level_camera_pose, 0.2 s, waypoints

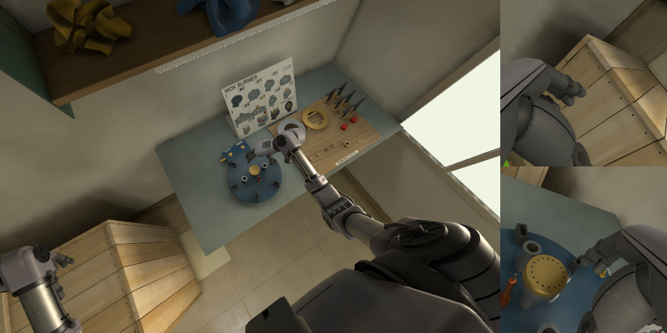R 47 808 345, -10 99 -5, -99 -9 6, 95, tips 15 -8 124, 26 101 125, 5 103 125, -11 40 66, -27 37 59. L -578 650 -118, 10 81 -57, 56 -52 -65, 96, tips 15 12 123, 26 -105 124, 5 -106 125, -16 -106 122, -40 -102 103. Base. Camera 943, 0 93 36, 100 0 0
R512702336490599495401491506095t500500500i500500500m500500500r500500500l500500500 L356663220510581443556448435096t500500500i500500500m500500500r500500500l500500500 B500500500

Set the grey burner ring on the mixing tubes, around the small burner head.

R522703348480598500403480517075t500512500i499490500m500488500r500500499
